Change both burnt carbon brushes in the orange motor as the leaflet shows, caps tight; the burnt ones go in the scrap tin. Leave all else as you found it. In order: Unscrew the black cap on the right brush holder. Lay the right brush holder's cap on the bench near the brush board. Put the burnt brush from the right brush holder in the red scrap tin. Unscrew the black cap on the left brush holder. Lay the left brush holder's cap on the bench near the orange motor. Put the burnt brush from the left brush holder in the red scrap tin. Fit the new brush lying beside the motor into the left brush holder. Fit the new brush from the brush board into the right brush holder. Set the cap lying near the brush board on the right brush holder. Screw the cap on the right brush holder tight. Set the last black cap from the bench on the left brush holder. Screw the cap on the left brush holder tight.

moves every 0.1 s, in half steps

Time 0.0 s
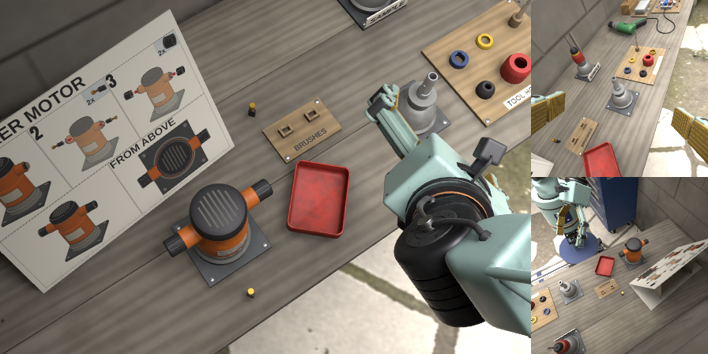C569 R568698341522569569577531444176e599540243

hold
B500495500
B500483500
B501468500
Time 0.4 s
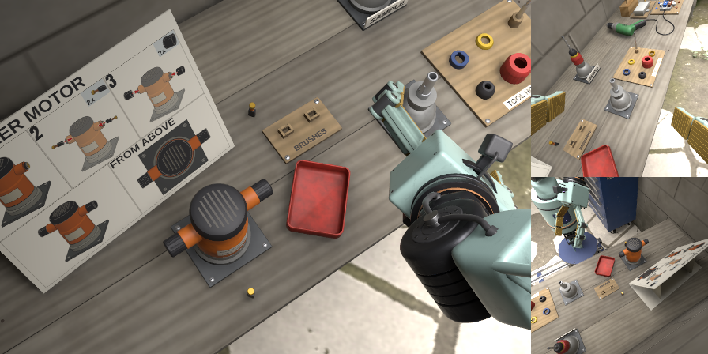C569 R571697343523569569577531444176e601540245

B501456500
B500452500
B500457500
B501469500
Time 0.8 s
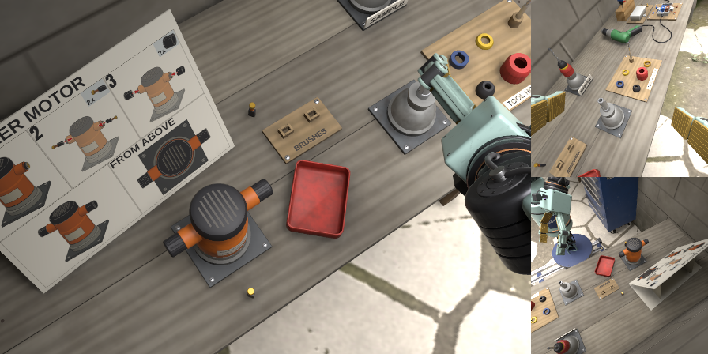C569 R587698354522569569577531444176e616540255

B501485500
hold
hold
hold
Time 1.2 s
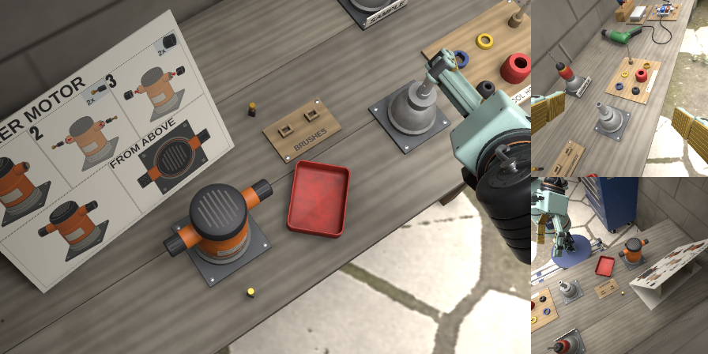C569 R588698355522569569577531444176e620539258

hold
hold
R488502500495498509500
R475506499491496518460
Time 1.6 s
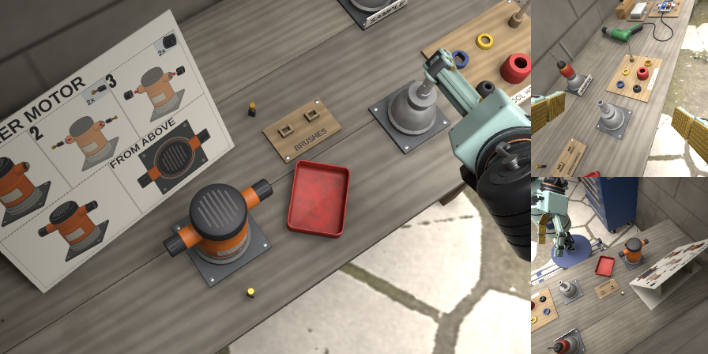C569 R587698355521570568576532444176e620539257

R457510497484492530460
R440514494478488540460
R434512493472488546460
R434510490472486546460
